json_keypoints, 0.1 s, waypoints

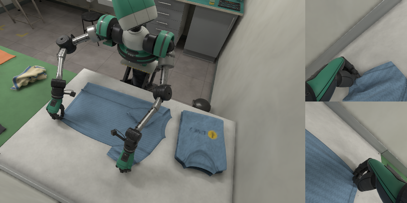R 630 -252 16, 1 -1 -100, 100 4 1, 0, tips 17 47 121, 20 61 126, 4 58 125, -13 53 121, -28 55 109. L 735 249 15, 1 0 -100, -100 0 -1, 0, tips 12 -60 116, 19 -46 122, 3 -52 124, -13 -49 122, -28 -50 109. Base. Camera 858 404 856, -56 -16 -81, -38 92 7
{"right": {"points": [628.2, -251.5, 136.1, 619.9, -252.8, 16.0, 639.9, -252.0, 16.3], "thumb": [16.6, 46.9, 120.6], "index": [20.1, 61.3, 125.6], "middle": [3.5, 58.3, 125.0], "ring": [-12.8, 53.4, 121.5], "little": [-27.9, 55.4, 109.1]}, "left": {"points": [733.9, 249.9, 134.5, 725.1, 249.4, 14.4, 745.1, 249.4, 14.6], "thumb": [12.1, -59.8, 115.8], "index": [19.2, -45.9, 122.3], "middle": [2.7, -51.5, 123.7], "ring": [-12.7, -49.0, 122.0], "little": [-27.9, -50.4, 108.9]}, "base": [0.0, 0.0, 0.000]}

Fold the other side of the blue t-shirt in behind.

{"right": {"points": [629.0, -251.6, 135.2, 620.0, -252.7, 15.1, 640.0, -252.0, 15.2], "thumb": [18.9, 69.2, 108.4], "index": [19.8, 40.6, 117.3], "middle": [4.3, 49.1, 120.9], "little": [-27.8, 56.3, 109.1]}, "left": {"points": [734.4, 250.2, 146.2, 725.4, 249.3, 26.1, 745.4, 249.4, 26.3], "thumb": [15.6, -42.8, 122.3], "index": [20.2, -52.9, 124.3], "middle": [3.6, -55.6, 124.2], "ring": [-12.7, -56.0, 122.0], "little": [-27.8, -58.1, 109.4]}, "base": [-0.9, -0.5, 0.000]}
